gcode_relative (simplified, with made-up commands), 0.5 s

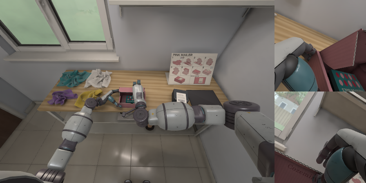R 633 20 963, 80 8 -60, 60 -1 80, 29, tips 21 33 153, 29 83 155, 6 82 154. L 663 149 798, 2 -89 -46, -100 -2 0, 119, tips 21 20 147, 30 -137 150, 6 -131 154. Base. Head 1 50. Camera 142 2 1514, 64 1 -77, 2 -100 0

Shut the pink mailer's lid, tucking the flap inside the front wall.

T1 G91 G1 X1.1 Y-1.2 Z0.1 A0.0 B0.0 C0.0 S21.7
T1 M100 (thumb) 0.1 -3.5 0.0
T1 M100 (index) 0.0 -8.2 0.1
T1 M100 (middle) 0.0 -8.2 0.1
T2 G91 G1 X0.0 Y0.0 Z0.0 A0.0 B0.0 C0.0 S118.4
